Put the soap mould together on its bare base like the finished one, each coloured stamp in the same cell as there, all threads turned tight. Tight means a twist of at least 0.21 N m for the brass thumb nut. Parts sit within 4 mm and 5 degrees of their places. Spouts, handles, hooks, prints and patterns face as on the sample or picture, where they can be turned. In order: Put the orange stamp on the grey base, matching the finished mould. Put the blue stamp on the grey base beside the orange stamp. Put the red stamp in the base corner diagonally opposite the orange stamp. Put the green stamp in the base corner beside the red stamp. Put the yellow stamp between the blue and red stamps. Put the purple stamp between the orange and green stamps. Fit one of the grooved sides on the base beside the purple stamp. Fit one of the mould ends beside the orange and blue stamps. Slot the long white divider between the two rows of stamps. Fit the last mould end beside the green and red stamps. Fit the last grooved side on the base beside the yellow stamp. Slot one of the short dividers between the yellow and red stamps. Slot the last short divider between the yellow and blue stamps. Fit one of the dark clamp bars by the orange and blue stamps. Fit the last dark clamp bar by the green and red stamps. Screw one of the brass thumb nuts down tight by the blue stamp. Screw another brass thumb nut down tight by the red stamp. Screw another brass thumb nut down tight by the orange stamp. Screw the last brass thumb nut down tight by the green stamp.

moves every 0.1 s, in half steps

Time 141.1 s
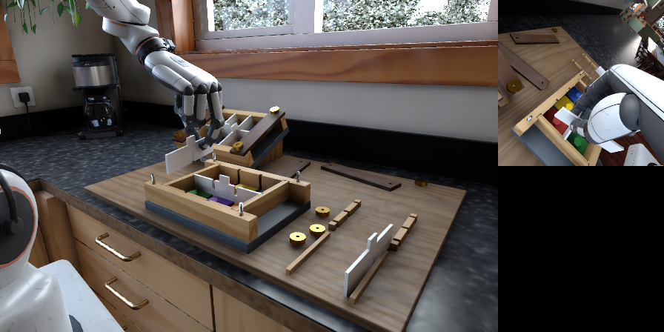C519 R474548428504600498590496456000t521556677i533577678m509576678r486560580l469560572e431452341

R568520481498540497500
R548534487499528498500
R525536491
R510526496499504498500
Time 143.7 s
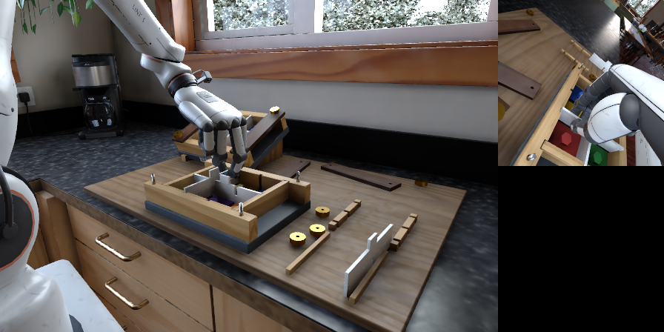C519 R485566425506600495579492439000t521556677i533577678m509576678r486560580l469560572e435457354

R501510497
R500508496
R501504497
hold
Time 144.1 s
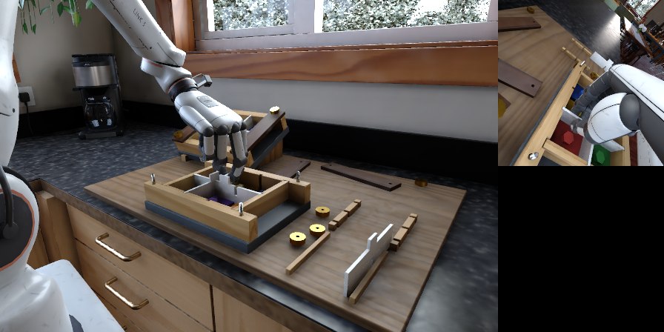C519 R485568425506600495579492439000t521556677i533577678m509576678r486560580l469560572e435457355

hold
Rt500509497i499495498m499495497
Rt501500500i500499500m500499500
Rt500499500i500501500m500501500
Rt500499500i500502500m500502500
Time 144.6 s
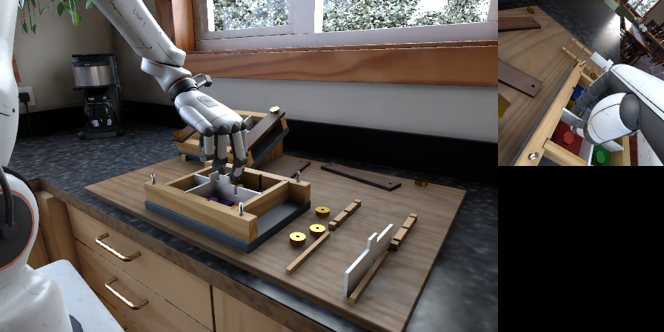C519 R485568425506600495579492439002t522554677i534578678m509577679r486560580l469560572e436457355

Rt500499500i500503500m500503500
Rt500498500i500503500m500503500
Rt500495500i500505500m500506500r500500504l501498504
Rt500497500i500503500m500504500r500498505l500498504
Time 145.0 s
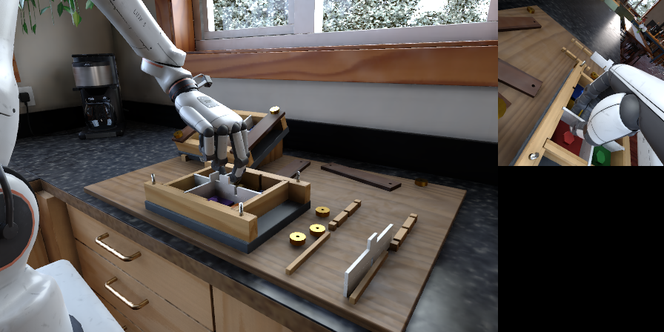C519 R485568425506600495579492439008t521552677i533581678m509581679r486560580l469559573e436457355

Rr500496506l501497508
Rr500498508l500499505
R499492498r500500506l500500505
R499482498r500500506l500500502
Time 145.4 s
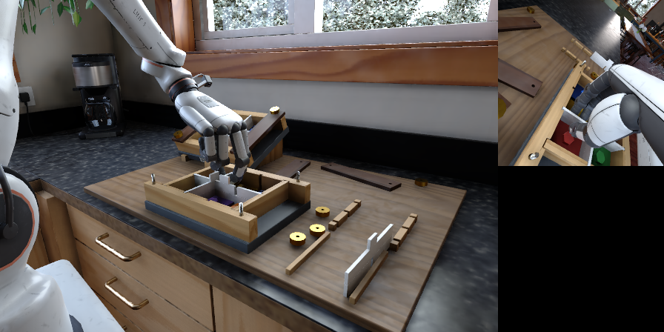C519 R485568425506600495579492439012t521550677i534583678m509583679r486557590l469557580e435457355

R503468493l501500502
R506454487l501500502
R515452474t500499500i500501500m500501500r500500502l501500502
R529468456l500499502
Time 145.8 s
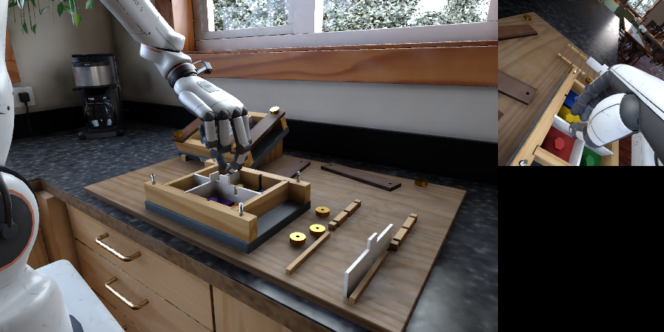C519 R487559423506600495579493439013t521550677i534583678m509584679r486557593l470557583e435455349

R545488437500502500500
R557498418500504500500l500499501
R562502407
R565504403500502500500
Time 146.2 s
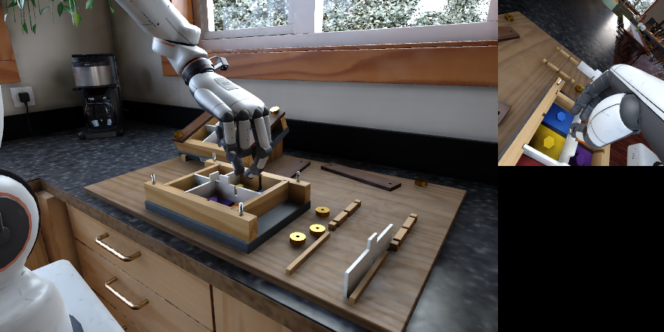C519 R498558407505600496578494438014t521549677i534584678m509584679r486557594l469556584e435451338

R565506403500504500500
R566506405
R566504405
R564504406498504497500
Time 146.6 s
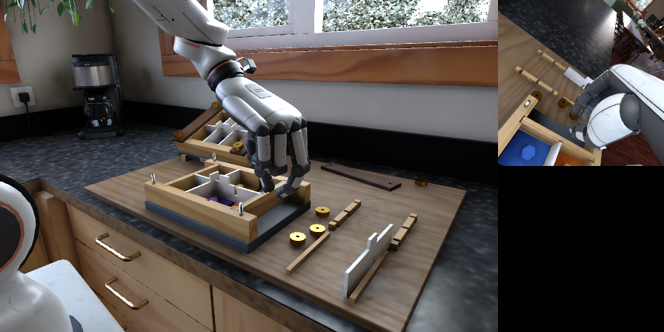C519 R512560387503600496577495437014t521549677i534584678m509584679r486557594l469556584e433450327

R565504403
R566504402499504498500
R566504405499504498500
R564504409
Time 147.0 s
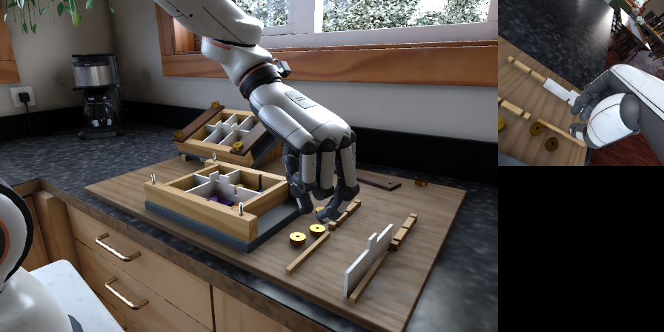C519 R526561366503600497576496435014t521549677i534584678m509584679r486557594l469556584e431449321

R557504418498502497500
R545506432
R531510455498502497500
R516514476
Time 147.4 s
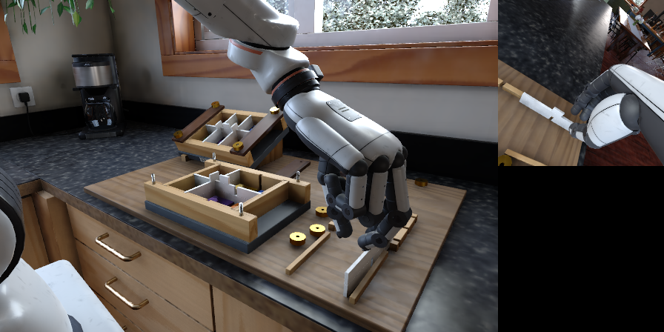C519 R535562352503600497575496434014t521549677i534584678m509584679r486557594l469556584e430449320

R506514491
R501508497499502498500
hold
hold
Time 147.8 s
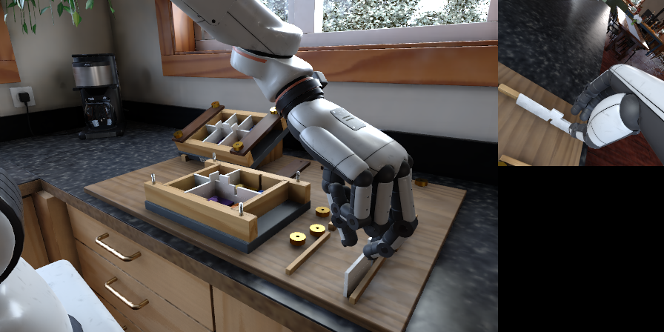C519 R536564351504600497575495434014t521549677i534584678m509584679r486557594l469556584e432449321

R500508500
R500520500
R500532500
R500534500
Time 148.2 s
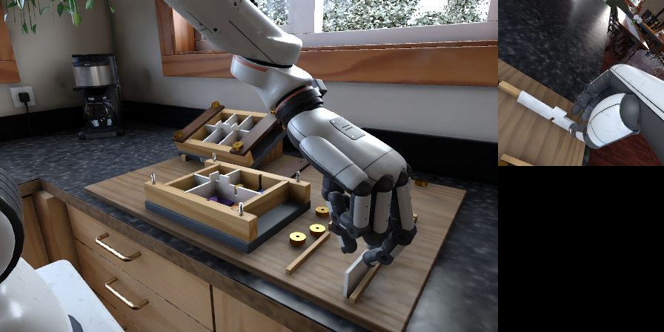C519 R536568351504600496575495434014t521549677i534584678m509584679r486557594l469556584e434449323

R500528500
R500516500
R499508498
Rt500504500i500497500m500496500
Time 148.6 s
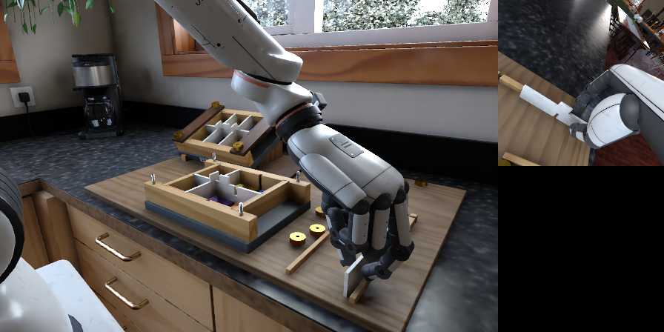C519 R536573351504600496574495433014t521549677i534584678m509584679r486557594l469556584e436450324

Rt500506500i500494500m500494500
Rt500506500m500494500
Rt500506499i500494499m500493499
R500496500t500506499i500494499m500494499
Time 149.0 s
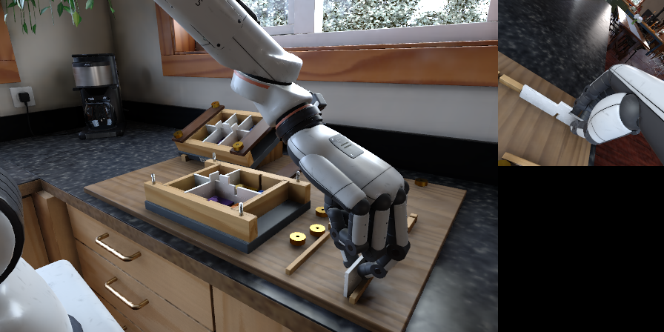C519 R536573351504600496575495434003t521554677i534579678m509578679r486557594l469556584e436450324

R500488500t500505498i500498499m500497498r499500499
R500474500t501512496i499496498m499496497r499501496l501500498
R497454502t502519493i498493497m499493496r500500496l501501496
R490438506t502519493i498492497m499491496r500500496
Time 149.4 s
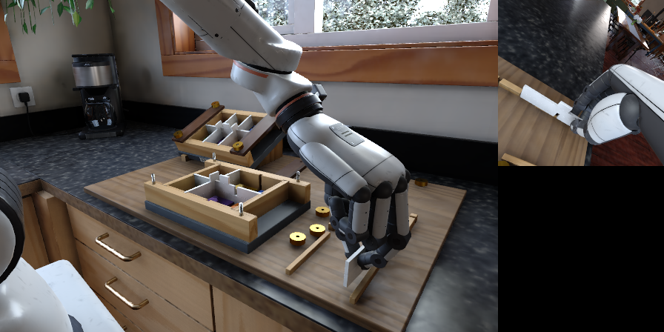C519 R536568351504600496575495434000t521556676i534578678m509577678r486557591l470556582e433449322

R478430518i498491497r500500496l501501496
R463438532498498501500r500500496l501501497
R444452554r500501496l501501497
R427468569501498502500r500501496l500501497
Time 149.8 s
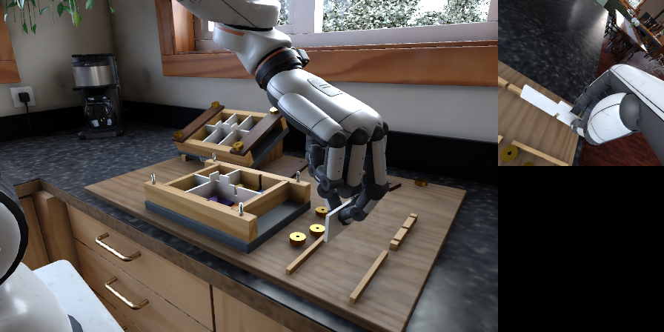C519 R529554358505600496575494434000t522556676i534577678m509577678r486557587l470557578e426449317

R417478575501498502500
R414482577r500501496l500501497
R411484581500498504500
R414484582500496504500r500501497l500501497
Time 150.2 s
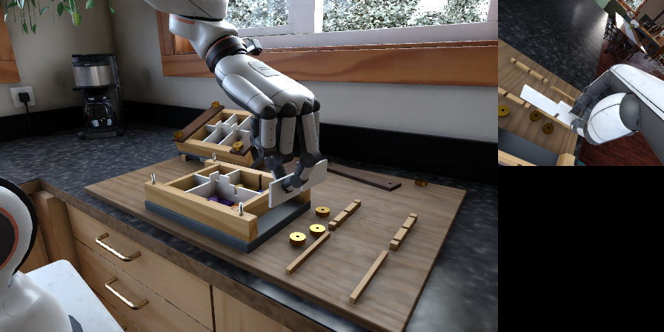C519 R511550375506600495576493435000t522556676i534577678m509577678r486558582l470559574e426449315

R416484580r499502498
R415484579502498503500
R421492570502498503500
R430504562r500502499
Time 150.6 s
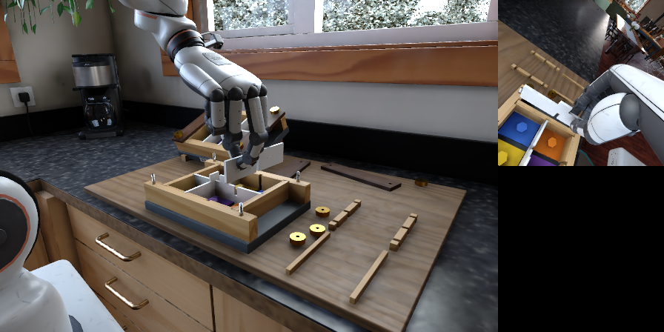C519 R493546392506600495577492436000t522556676i534577678m509577678r486560580l469559573e429449320

R448526549
R469544529502498503500
R484544512
R497532502
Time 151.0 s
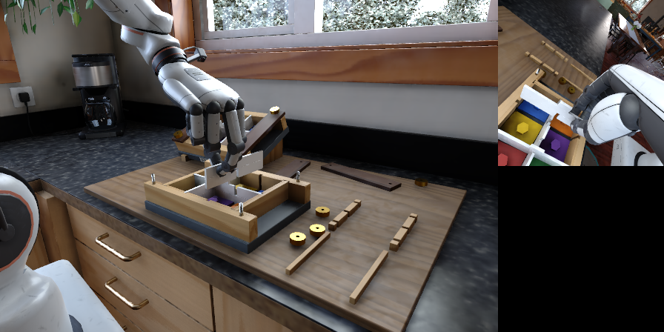C519 R485554399505600495577493437000t522556676i534577678m509577678r486561580l469559572e431450327

R502516499
hold
R499498498
hold
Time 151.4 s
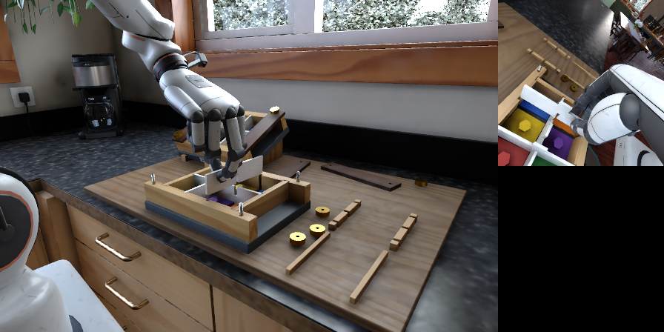C519 R485556400505600496577494437000t522556676i534577678m509577678r486561580l469559572e431450328

hold
hold
R499502498501498497500
R499506498501498494500
R498510497503498493500
